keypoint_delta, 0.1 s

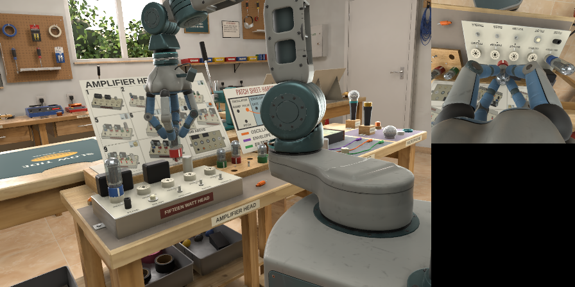R -115 131 762, 0 100 1, -100 0 6, 24, tips 0 -22 157, 21 0 158, 0 21 158, -22 0 157. Base. Camera 306, -1 22 98, 100 7 0

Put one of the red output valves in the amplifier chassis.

R461499465485499498515499497t500511495i481500490m500481490r517500491 B500500500
